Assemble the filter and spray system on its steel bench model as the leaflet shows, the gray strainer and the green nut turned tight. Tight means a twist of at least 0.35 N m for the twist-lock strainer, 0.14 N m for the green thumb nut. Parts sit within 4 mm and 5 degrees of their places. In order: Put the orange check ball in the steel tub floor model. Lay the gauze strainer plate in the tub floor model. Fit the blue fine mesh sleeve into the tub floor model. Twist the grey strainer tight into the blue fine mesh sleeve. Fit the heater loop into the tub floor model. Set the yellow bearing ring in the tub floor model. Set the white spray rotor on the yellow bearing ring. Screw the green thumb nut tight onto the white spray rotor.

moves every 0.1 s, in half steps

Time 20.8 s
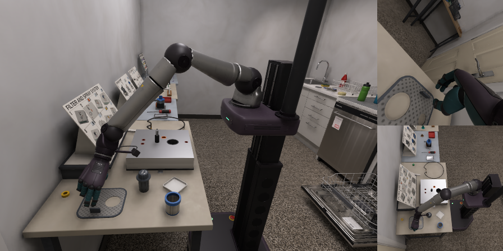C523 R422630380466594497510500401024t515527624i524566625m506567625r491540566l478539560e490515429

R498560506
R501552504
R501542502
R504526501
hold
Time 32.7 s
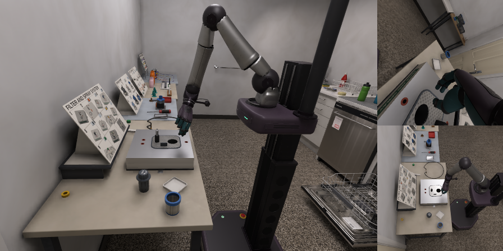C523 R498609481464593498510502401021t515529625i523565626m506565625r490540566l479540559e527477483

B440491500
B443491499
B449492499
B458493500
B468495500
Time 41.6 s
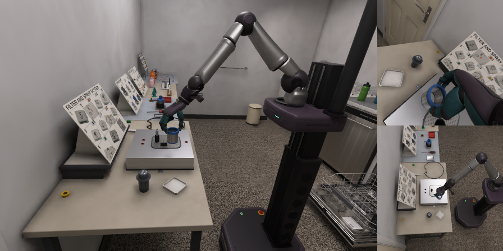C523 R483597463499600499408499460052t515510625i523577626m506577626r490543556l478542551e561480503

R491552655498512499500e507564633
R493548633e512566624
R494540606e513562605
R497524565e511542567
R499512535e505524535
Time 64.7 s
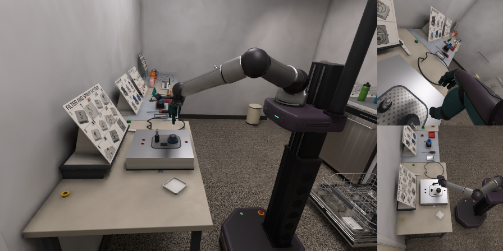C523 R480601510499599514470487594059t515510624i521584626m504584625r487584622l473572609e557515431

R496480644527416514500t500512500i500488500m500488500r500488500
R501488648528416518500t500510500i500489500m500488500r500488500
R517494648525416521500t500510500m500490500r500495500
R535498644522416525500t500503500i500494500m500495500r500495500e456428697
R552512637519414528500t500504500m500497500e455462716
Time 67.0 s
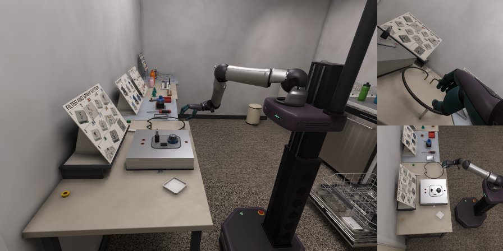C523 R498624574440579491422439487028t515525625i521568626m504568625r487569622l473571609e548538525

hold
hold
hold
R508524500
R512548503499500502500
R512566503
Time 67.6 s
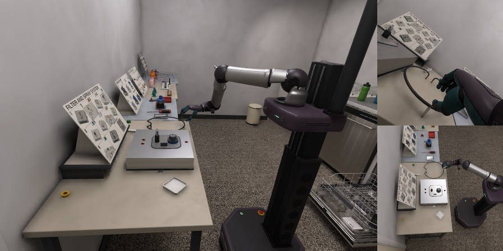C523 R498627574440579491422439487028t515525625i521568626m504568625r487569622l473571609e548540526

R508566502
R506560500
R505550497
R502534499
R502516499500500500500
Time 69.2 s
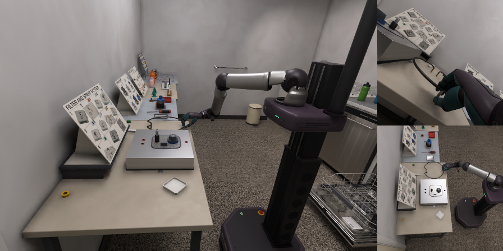C523 R499640574439579490422438488010t515533625i521561626m504557626r487566621l472570609e551550529

Rm500494499
Rt500501500m500499500
Rt501510498i500495499m500499499
Rt502518494i500491497m500498498r500499500l500499500
Rt502523492i500489496m500495497r500498500
Rt501519493i499489496m500494497l500498500
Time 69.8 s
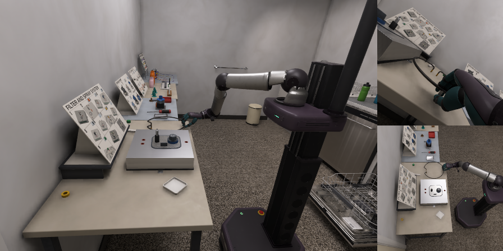C523 R499640575440579490422439488004t517537624i521559625m504555625r487565621l472570609e551550529

Rt500518493r501498499
Rr501497499
Rl501498500
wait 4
R502496499
hold
Rt499518493r500499500
hold
hold
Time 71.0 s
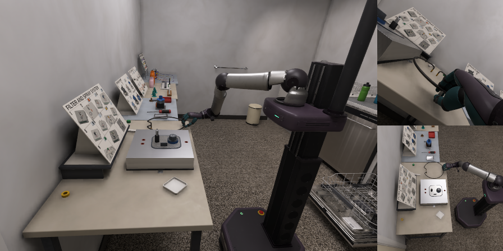C523 R499640575440579490422439488004t516537624i520559625m503554625r488564621l473569609e551550529

hold
R502494499
R502486499
R502472499
R502454499e487474486
R501440498e487462488
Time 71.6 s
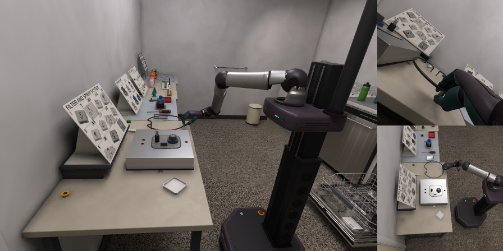C523 R499637575440579490422439488004t516537624i520559625m503554625r488564621l473569609e550548528

R501432498t498517493r500498499e487456488
R501434498
R502452499
hold
hold
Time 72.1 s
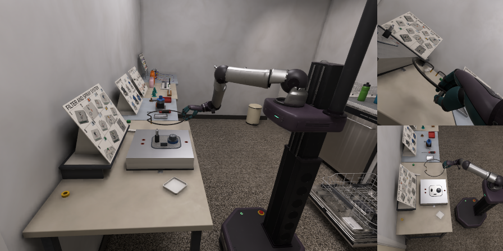C523 R499626575440579490422439488004t516537624i520559625m503554625r488564621l473569609e548540525

R502492499
R502494499499500504500
hold
R502494494
R503480476501500504500
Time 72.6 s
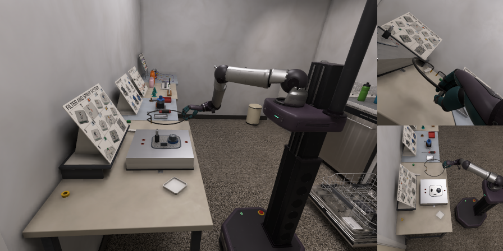C523 R499626574440579490422439488005t515537624i520559625m503554625r488564621l473569609e548540525

R502460455
R505442431499502504500
R505428414499504504500
R506424402
R506424396499502504500e478416413
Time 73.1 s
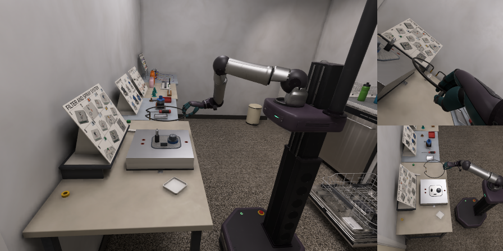C523 R499615562439578491422438489005t515537624i520559625m503554625r488564621l473569609e544527515

R505432391499502504500m501495498l499498499
R505442385499504504500
R506460379
R507476375497504503500
R508490374
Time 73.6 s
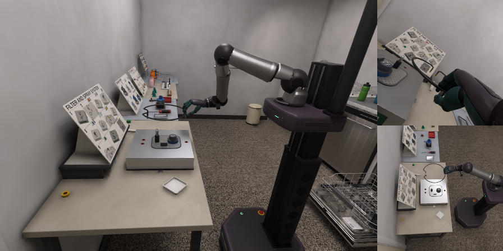C523 R500605537438578493423437492005t515537624i520558625m504554625r488564621l472569609e541513498

R506496373496502505500e497472420
R506504373499502504500
R507514375499504504500
R507526377499504504500
R508538380
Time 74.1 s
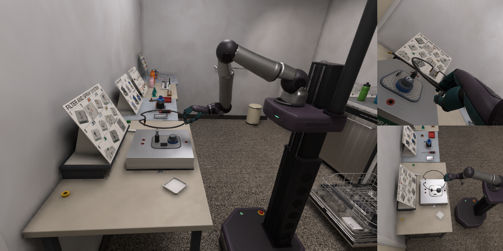C523 R501608512436577494423436494005t515537624i520558625m504554625r488564621l472568609e541509482

R508546382499502504500
R506548388499502504500e494534440
R506542404
R506534425t498517494i500491497r499498499l501498500
R504520454
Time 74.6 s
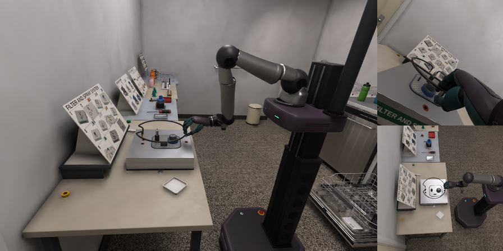C523 R502616492436576494424436495005t515537624i520558625m504554625r487565621l472568609e541514472

R504510476
hold
hold
hold
hold
hold
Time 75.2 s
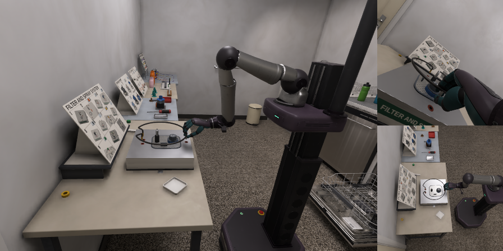C523 R502617490436576494424436495005t515537624i520558625m504554625r487565621l472568609e540515470

hold
R501498502
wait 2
R505506505499504504500
R509514507498506506500
R509520507
R505520504
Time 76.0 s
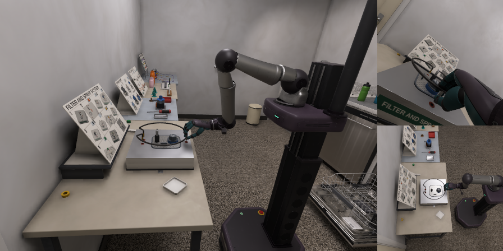C523 R503620491435576495424435497005t515537624i520558625m504554625r487565621l472568609e540517471

R503518503
R502514501499500504500
R504512501
R504510501
R502506501
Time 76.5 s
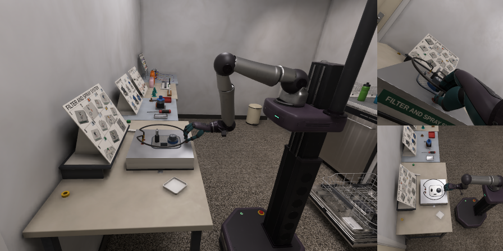C523 R503623491434575495425434498005t515537624i520558625m504554625r487565621l472568609e539521472

hold
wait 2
R504500501
R504500501500498500500
R504500501501498498500
R502498501
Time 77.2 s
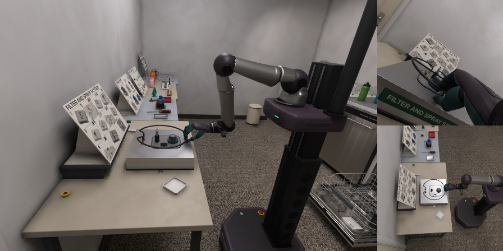C523 R503624491435576495424435497005t515537624i520559625m504555626r487565621l472568609e539522472

R502498501501500496500
R502498501
R502498501501500496500
R502498501
R502498501
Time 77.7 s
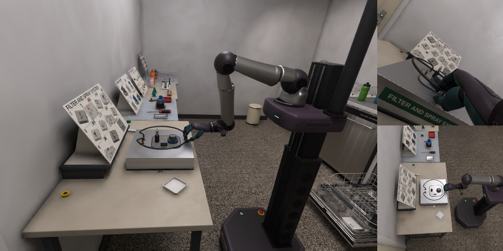C523 R503624490438578495422438497005t515537624i520559625m504555626r487565621l472568609e539520471

R502498501
hold
hold
R502498501498500499500t499508497i500495498m500497498r500499499l500499500
R502494501t500501500i500499500m500499500r500501500l500500501
R502492501t500498500i500502500m500502500r500502500l500502500
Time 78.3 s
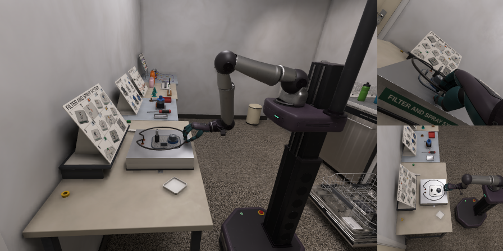C523 R502624490439579495421439497007t515536624i520560625m504555626r487566621l472569609e539519471

R503488503t500496500i500504500m500504500r500504500l500504500
R504480501t500491500i500509500m500514500r500507500l499509500
R506470502t500490500i500509500m501513499r500508500l500506500
R502456501t500494500i500503500m501508499r501502500l501500500
R502444501m500501499r501496500l501495500
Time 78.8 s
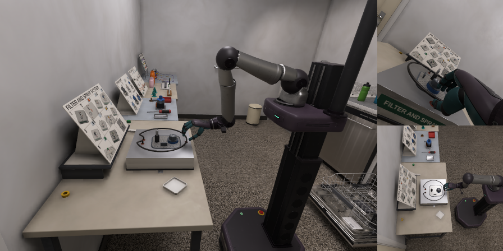C523 R503619490439579495421438497028t515526624i520568625m504569625r487573621l472575609e540515471

R501432502m500498500r501494500l501494500
R502426501
R502422501
R502420501e537420485
R501420502
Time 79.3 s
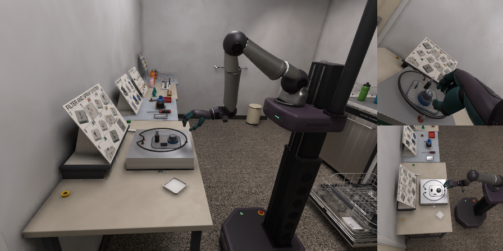C523 R503604490439579495421438497026t515526624i520567625m504567625r488568621l473570609e546500469

R502424501
R502446501
R502468501
hold
hold
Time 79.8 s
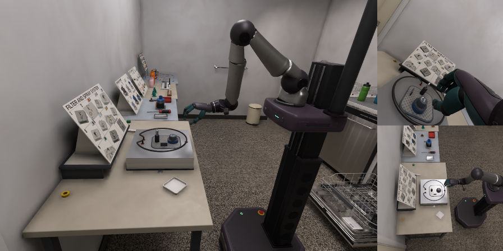C523 R503596490439579494421438497026t515526624i520567625m504567625r488568621l473570609e552490468

hold
hold
B503500500
B510501500
B521503500
B532505500
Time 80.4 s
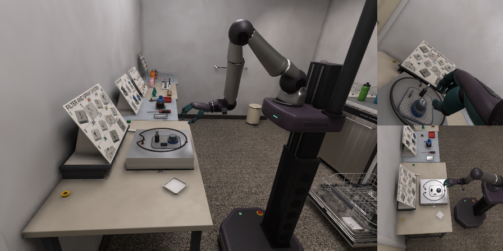C523 R499595490438578494422438497026t515526624i520567625m504567625r488568621l473570609e547490467

B541506499
B548507499
B553508500
B557508500
B559508499
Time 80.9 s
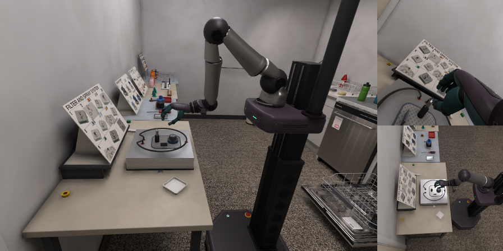C523 R472595483438579495421438497026t515526624i520567625m504567625r488568621l473570609e521490461

B558509499
B555508499
B551507500
B544506500
B535506500
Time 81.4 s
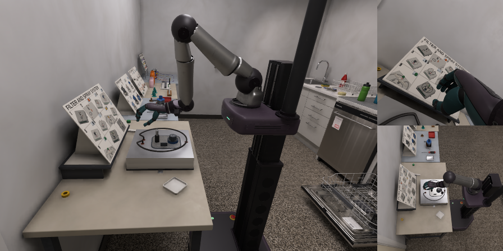C523 R443596477439579495421438497026t515526624i520567625m504567625r488568621l473570609e492490454

B525504499
B515502500
hold
hold
B500500500
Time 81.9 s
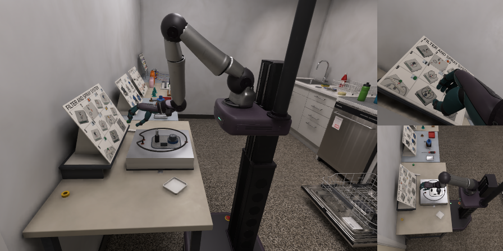C523 R436595475438579495421438497026t515526624i520567625m504567625r488568621l473570609e485490453

Rt500498501i501504501m500498499
Rt499489502i499514502m500488491r500493497l500498499
Rt500476502i497527502m501481475r501478482l504483493
Rt500468499i495530499m502479458r502471460l507470474
Rt501473497i496523496m503489462r501482453l506473458
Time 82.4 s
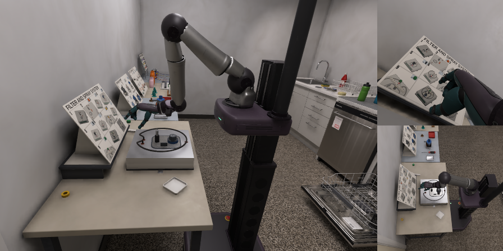C523 R435596475438579495421438497046t515509627i519589628m504550607r488551609l475558605e484490453

Rm501496480r501494469l502488463
Rt500494498m500499493r500503488l500499481
Rm500500496r501500498l500502493
Rr500500498l500501497
Rr500500498l500501497
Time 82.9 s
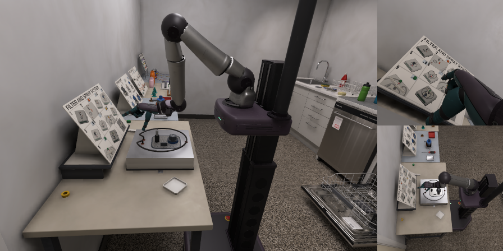C523 R435595475438579495421438497071t515488623i516605624m507543574r490540569l479539561e484490453

Rr500501497l500500498
Rr500500498
R499498481503496497500t500517501i499488501
R495498445507490491500
R490496402511482484500t500515501i500486501
R485496365515474477500t500513500i500488500
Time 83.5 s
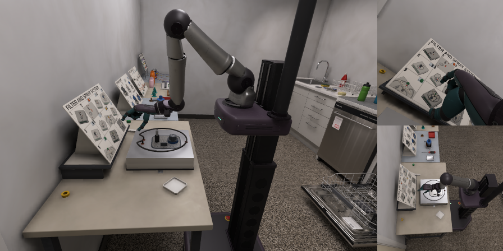C523 R435596468442581494419442492048t515504624i515592625m507543574r490540566l479539560e487487449

R483496344519470476500t500513500i500488500
R482496331521468475500t500506500i500490500e575448423
R478496330523468475500t500504500i500495500e573458429
R468494331525466476500t500502500i500496500e565468437
R443496345527466478500
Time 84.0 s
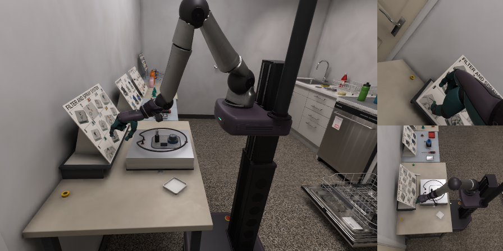C523 R430596432459591497415461464029t515516624i515577626m507543574r490540566l479539560e501478434

R410500367529466479500i500495500r500500499
R384518393528468481500t500509499i501489498m500500498r500501498l500500498
R371546417530468481500t500501500i500501500m499500500r500501500l501500500
R372576431531468484500i500504500
R379598442531468486500r500500501l500500501
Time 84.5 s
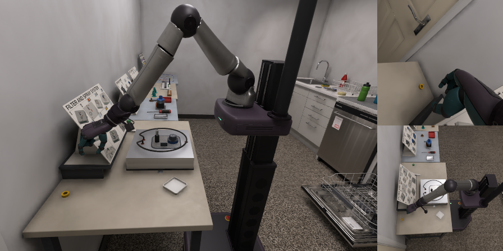C523 R407604411472595509423483439026t515519624i515575625m506543574r490541566l479539560e495485434

R386614446532468490500
R392620449531468492500
R399612460526472495500
R414592474
R439564489508492500500
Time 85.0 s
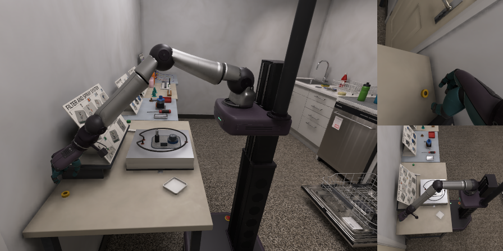C523 R387626401474594522436500423027t515518624i515576625m506543574r490541566l478539560e474516449

R467536499
R487518503
hold
hold
hold
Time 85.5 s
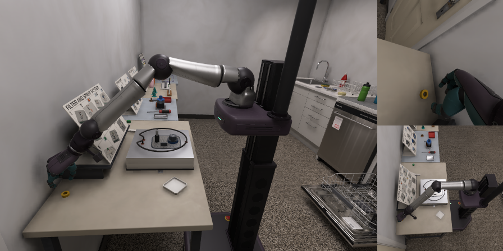C523 R384630401474594522436500423027t515518624i515576625m506543574r490541566l478539560e472525451

hold
R504520499
R506544500498502499500
R506560500
R504560501
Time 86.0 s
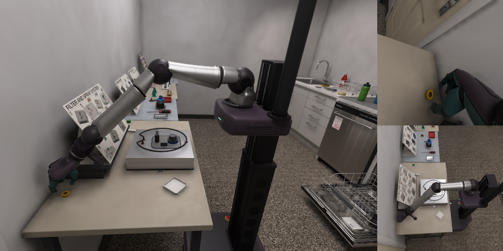C523 R385636401474594522436500423027t515518624i515576625m506543574r490541566l478539560e471530450

R504552501
R504542501
R504526501
hold
R501504502
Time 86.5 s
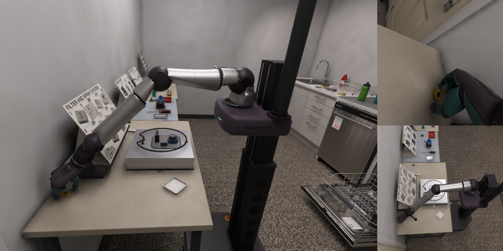C523 R385643401474594522436500424027t515517624i515576625m506543574r490541566l478539560e471536449

hold
hold
hold
Rt500506500i500496500
hold
hold
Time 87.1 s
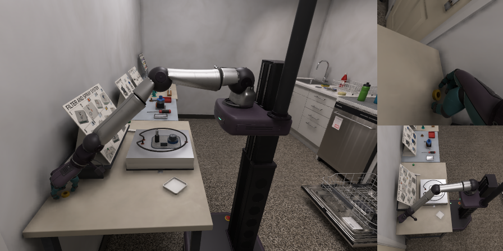C523 R385643400474594522436500424025t514519624i515575625m506543574r490541566l478539560e471537449

Rt501505500i500496500
Rt501505500i500496500
Ri500496500
Rt501505500i500495500
Rt501505500i500495500
Rt501505500i500495500
Rt501505500i500494500
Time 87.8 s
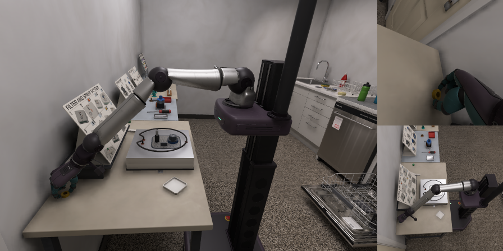C523 R384643401474594522436500424015t514527625i515570626m506543574r490541566l478539560e471537449

Rt501506500i500494500
Ri501493500
Rt501502499i500496499
Rt501506498i501492498m500501500r500500499l500500499
Rt502510497i502488497m501500497r500500497l501500497
Rt502513496i502486496
